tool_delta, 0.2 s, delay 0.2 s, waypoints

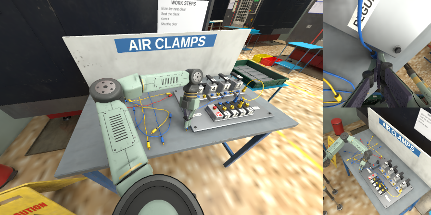R 133 463 353, -4 90 -42, 73 -26 -63, 0. Base. Head -4 44. Camera 493, 0 69 72, 100 0 0

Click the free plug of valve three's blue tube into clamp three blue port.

R498499497502499501500 B500500500
